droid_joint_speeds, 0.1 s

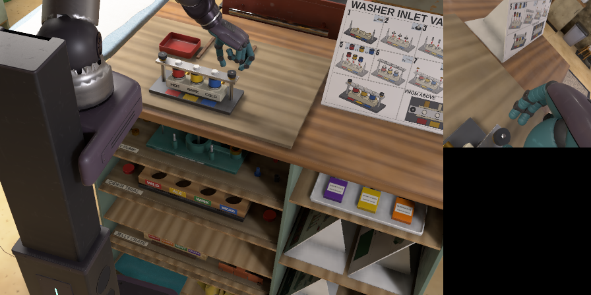R joints -18 52 -40 109 -19 15 93, 486 -200 1030, 0 0 -100, 17 -98 0, 34, tips 14 23 124, 23 71 126, 6 71 126, -10 40 66, -22 39 59. Torso joints 881. Base. Camera -692 -507 1856, 70 20 -68, 29 -96 3

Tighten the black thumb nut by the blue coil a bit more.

[0.00, 0.00, 0.00, 0.00, 0.00, 0.00, 0.00, 0.65, 0.000, 0.000, 0.000, 0.000, 0.000, 0.000, 0.000, 0.000, 0.000, 0.000, 0.000, 0.000, 0.000, 0.000, 0.000, 0.000, 0.000, 0.000, 0.00]
